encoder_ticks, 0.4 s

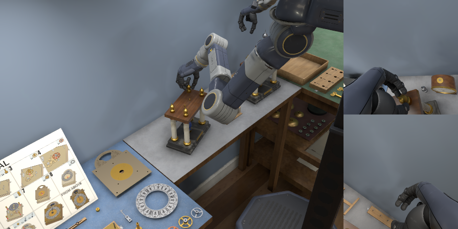R joints 75 85 -106 120 42 -62 70, 444 -282 1133, 0 0 -100, 98 -18 0, 28, tips 15 25 125, 24 68 125, 6 68 125, -10 40 66, -21 39 59. L joints 34 40 -83 96 4 -90 74, 501 120 1038, -1 0 -100, -92 -40 1, 16, tips 15 -32 125, 24 -63 125, 6 -62 125, -10 -40 66, -21 -39 59. Torso joints 794. Base. Camera -210 1108 1889, 49 -60 -63, -80 -59 -7
2899,3015,843,3415,2523,1342,2844,28,15,25,125,24,68,125,6,68,125,-10,40,66,-21,39,59,2439,2503,1108,3139,2099,1022,2894,16,15,-32,125,24,-63,125,6,-62,125,-10,-40,66,-21,-39,59,794,0,0,2048

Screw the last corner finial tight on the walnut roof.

2898,3015,844,3413,2525,1342,2844,28,15,26,125,24,68,125,6,68,125,-10,40,66,-21,39,59,2635,2606,977,3173,2372,1348,2452,0,16,-45,120,23,-56,123,6,-56,123,-10,-40,62,-20,-39,56,794,0,0,2048
